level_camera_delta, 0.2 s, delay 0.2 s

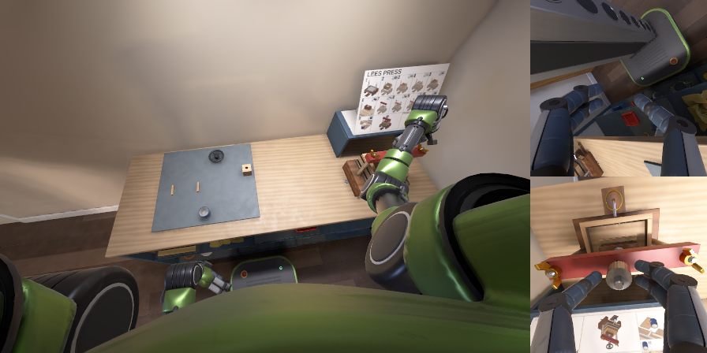R 623 635 517, 0 100 -1, -99 0 -12, 45, tips 0 -32 145, 12 30 147, -12 30 146. L -165 808 -12, 51 82 -25, -65 56 51, 44, tips 0 31 146, 12 -30 147, -12 -30 147. Base. Head -9 60. Camera 1726, 0 87 50, 100 0 0

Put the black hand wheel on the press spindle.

R500484500500500500504t500498501i500503500m500502500 L500500500t500500500i500500500m500500500 B500500500
